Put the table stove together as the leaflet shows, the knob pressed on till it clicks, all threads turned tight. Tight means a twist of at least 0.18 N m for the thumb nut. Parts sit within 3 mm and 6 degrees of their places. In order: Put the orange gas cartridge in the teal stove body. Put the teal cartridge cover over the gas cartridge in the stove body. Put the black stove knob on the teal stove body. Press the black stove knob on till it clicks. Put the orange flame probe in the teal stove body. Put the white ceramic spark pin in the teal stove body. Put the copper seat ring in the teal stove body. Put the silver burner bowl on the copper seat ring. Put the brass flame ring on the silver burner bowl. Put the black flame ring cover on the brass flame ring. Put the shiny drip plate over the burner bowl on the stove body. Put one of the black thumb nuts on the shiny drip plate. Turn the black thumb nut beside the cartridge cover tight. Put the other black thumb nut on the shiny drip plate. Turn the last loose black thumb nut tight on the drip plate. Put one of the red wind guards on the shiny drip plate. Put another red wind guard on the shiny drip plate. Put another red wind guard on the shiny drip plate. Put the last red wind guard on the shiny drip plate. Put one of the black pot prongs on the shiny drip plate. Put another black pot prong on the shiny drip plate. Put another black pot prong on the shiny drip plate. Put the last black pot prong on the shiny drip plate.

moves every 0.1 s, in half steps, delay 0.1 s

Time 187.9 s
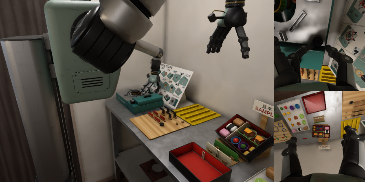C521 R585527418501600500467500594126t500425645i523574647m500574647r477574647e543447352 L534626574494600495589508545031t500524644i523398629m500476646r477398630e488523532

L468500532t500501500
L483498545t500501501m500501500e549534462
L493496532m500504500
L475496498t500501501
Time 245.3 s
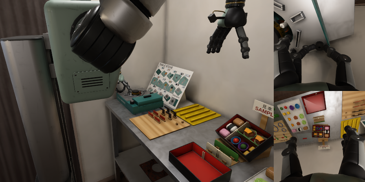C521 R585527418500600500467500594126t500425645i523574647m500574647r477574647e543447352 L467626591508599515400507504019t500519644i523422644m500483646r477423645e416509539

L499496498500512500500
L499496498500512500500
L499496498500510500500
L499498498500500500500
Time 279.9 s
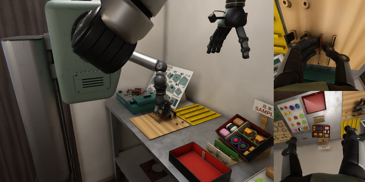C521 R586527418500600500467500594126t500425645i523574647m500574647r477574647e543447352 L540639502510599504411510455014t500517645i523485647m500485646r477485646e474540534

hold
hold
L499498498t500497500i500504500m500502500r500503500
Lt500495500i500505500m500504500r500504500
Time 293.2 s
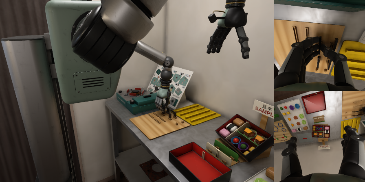C521 R586527418500600500467500594126t500425645i523574647m500574647r477574647e543447352 L543636520491599495589510545001t500510644i523492646m500492646r477493647e487524532

L498472496
L497446497
L496426502500496500500
L492420506500488500500
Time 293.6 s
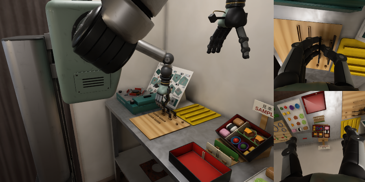C521 R586527418500600500467500594126t500425645i523574647m500574647r477574647e543447352 L542628521491599495588510545001t500510644i523492646m500492646r477493647e485521533

L481430522503472501500e476464515
L470446536504456500500e469462519
L462458548506442499500e456472520
L458462557508432499500e450476521
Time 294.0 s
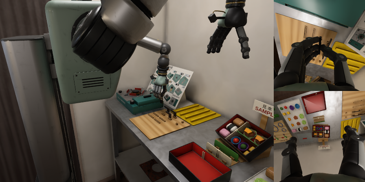C521 R586527418500600500467500594126t500425645i523574647m500574647r477574647e543447352 L537614528493600495570508571001t500510644i523492646m500492646r477493647e475512539

L454464563506426499500e447476520
L454466563506426499500
L457470559506428499500
L457474559505426498500
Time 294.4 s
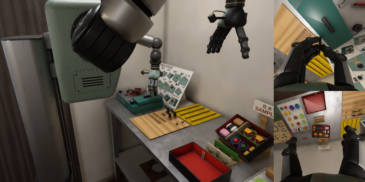C521 R585527418501600500467500594126t500425645i523574647m500574647r477574647e544447352 L528607543496600497523504597001t500510644i523492646m500492646r477493647e462508542

L455482560505424498500
L453492561505426498500
L454498563505426496500
L455500560503428497500
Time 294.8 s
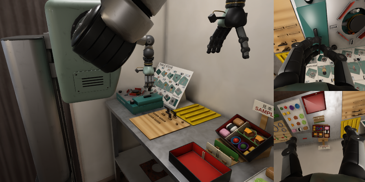C521 R586527418500600500467500594126t500425645i523574647m500574647r477574647e544447352 L518605557499600499467501594001t500510644i523492646m500492646r477493647e450510544

L455500560503426497500
L455502560503426497500
L457500559502428495500
L456500562502426495500
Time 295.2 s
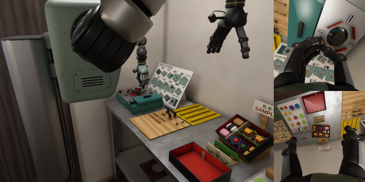C521 R586527418500600500467500594126t500425645i523574647m500574647r477574647e544447352 L509606571502600500422502563001t500510644i523492646m500492646r477493647e443511544

L454500563502426495500
L455500560501426493500
L455500560499426494500
L457500559499428494500
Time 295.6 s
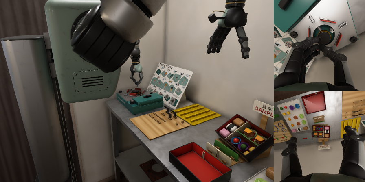C521 R585527418501600500467500594126t500425645i523574647m500574647r477574647e544447352 L500607585506600502401505511001t500510644i523492646m500492646r477493647e437512544

L458502557499432494500
L462504552499438494500t500481490i500512494r500513494
L470516540498450495500
L477530526498464496500
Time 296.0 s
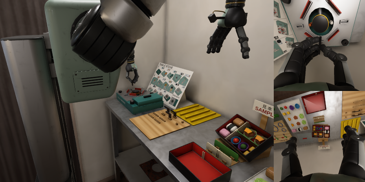C521 R585527418501600500467500594126t500425645i523574647m500574647r477574647e544447352 L492609597509600503407509466001t500510644i523492646m500492646r477493647e437513544

L488536512501482497500
L495532502502494499500
L497518499
hold
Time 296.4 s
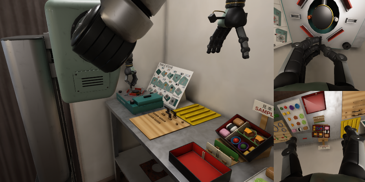C521 R586527418500600500467500594126t500425645i523574647m500574647r477574647e544447352 L490616599509600504410510457001t500510644i523492646m500492646r477493647e438516544

hold
hold
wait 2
L498500496499500498500
L498504496498498496500
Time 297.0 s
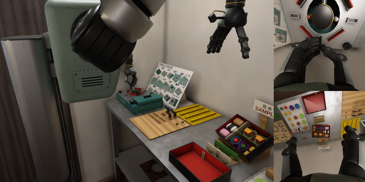C521 R586527418501600500467500594126t500425645i523574647m500574647r477574647e544447352 L490616599509599504410510458001t500510644i523492646m500492646r477493647e438516544

L498506496
L498506496
L501508497
L499508498
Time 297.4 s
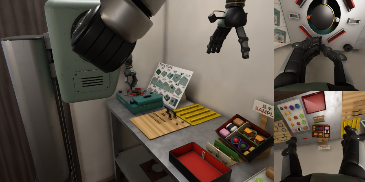C521 R585527418501600500467500594126t500425645i523574647m500574647r477574647e544447352 L490619599511599503411511457001t500510644i523492646m500492646r477493647e439516544

L498508496
L498506496
L498502496
hold
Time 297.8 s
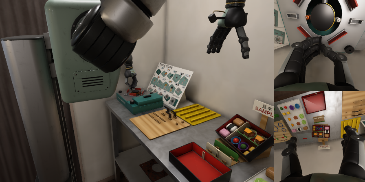C521 R586527418500600500467500594126t500425645i523574647m500574647r477574647e544447352 L491620599510599503411511457001t500510644i523492646m500492646r477493647e439517544

hold
Lt500482491i500512495
Lt500491496i500506498m500504498r500506497
L498496496t500501500i500500501m500499500r500500501
Li500499500r500499500
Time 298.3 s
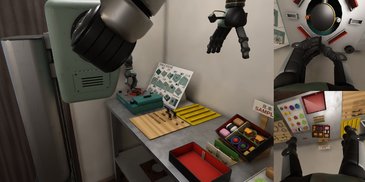C521 R586527418500600500467500594126t500425645i523574647m500574647r477574647e544447352 L490620599511599504411511457001t500511645i523492646m500492646r477493647e439517544

L499496498m500499500r500499500
Lt500500499i500499499m500499500r500499499
Lt500501500i500499500m500498500r500498500
L498496496t500505500i500494500m500495500r500494500
